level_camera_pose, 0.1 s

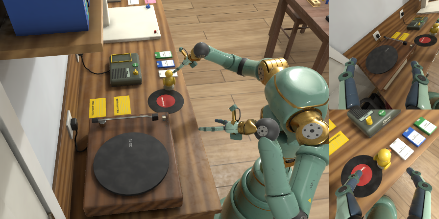R 66 908 1186, -51 79 35, 55 0 83, 72, tips 0 -42 96, 0 41 97. L 136 711 645, -80 38 46, 59 39 70, 83, tips 0 50 96, 0 -49 97. Camera 1053, 0 71 71, 100 0 0
R516727547449579535555500583072t500500500i500500500 L534678411420538546559539570083t500500500i500500500

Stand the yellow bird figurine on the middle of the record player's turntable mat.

R515729548449579535555500583057t500506500i500493500
